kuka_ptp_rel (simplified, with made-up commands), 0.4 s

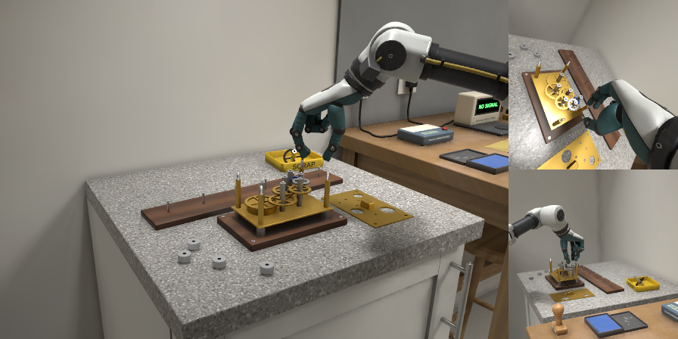R joints 4 51 104 48 -62 5, 479 -445 990, 6 0 -100, 99 11 6, 25, tips 15 27 124, 24 67 125, 7 67 125, -10 41 65, -22 39 59. Torso joints 440. Base. Camera 200 306 1227, 45 -83 -32, -88 -48 0

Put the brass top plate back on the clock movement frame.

PTP_REL {A1 -1.24, A2 12.75, A3 -10.75, A4 36.80, A5 -2.45, A6 -42.99}
